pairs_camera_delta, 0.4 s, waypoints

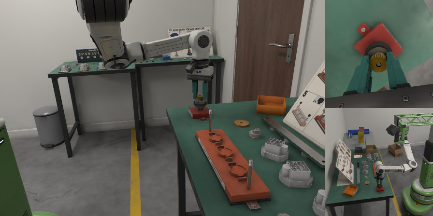R 156 -50 1020, 5 93 36, -92 -11 39, 29. Base. Camera 411, -4 -93 -36

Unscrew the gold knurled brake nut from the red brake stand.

position x=-1 y=+1 z=-1 rotation rx=-2.7 ry=-49.1 rz=-19.0 grip=-28 | base forward=+0 left=+0 turn_left=+0.0
